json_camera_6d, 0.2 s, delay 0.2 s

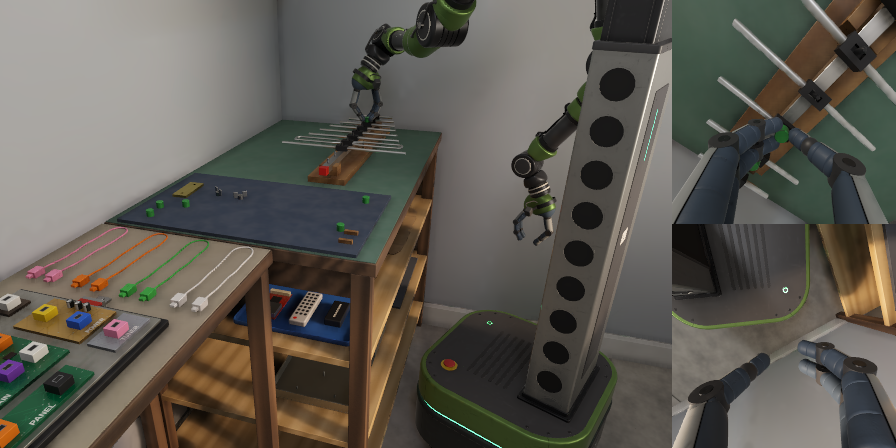R 598 42 1582, -10 87 49, -76 -38 53, 30, tips 0 -24 146, 12 23 147, -12 23 147. L 97 -343 1629, 4 90 44, -95 16 -26, 7, tips 0 13 146, 12 -10 147, -12 -11 147. Base. Camera 1260, 0 -91 -42
{"right": {"position": [0.598, 0.042, 1.582], "rotation": [-0.646, 0.320, -0.693, -0.757, -0.382, 0.529], "gripper": 0.030, "thumb": [0.000, -0.024, 0.146], "index": [0.012, 0.023, 0.147], "middle": [-0.012, 0.023, 0.147]}, "left": {"position": [0.097, -0.343, 1.629], "rotation": [0.305, 0.408, -0.861, -0.952, 0.164, -0.259], "gripper": 0.007, "thumb": [0.000, 0.013, 0.146], "index": [0.012, -0.010, 0.147], "middle": [-0.012, -0.011, 0.147]}, "base": [0.000, 0.000, 0.000]}

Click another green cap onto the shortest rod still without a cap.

{"right": {"position": [0.598, 0.042, 1.582], "rotation": [-0.646, 0.321, -0.693, -0.757, -0.382, 0.530], "gripper": 0.030, "thumb": [0.000, -0.024, 0.146], "index": [0.012, 0.023, 0.147], "middle": [-0.012, 0.023, 0.147]}, "left": {"position": [0.097, -0.343, 1.629], "rotation": [0.305, 0.407, -0.861, -0.952, 0.164, -0.259], "gripper": 0.021, "thumb": [0.000, 0.019, 0.146], "index": [0.012, -0.018, 0.146], "middle": [-0.012, -0.019, 0.147]}, "base": [0.000, 0.000, 0.000]}
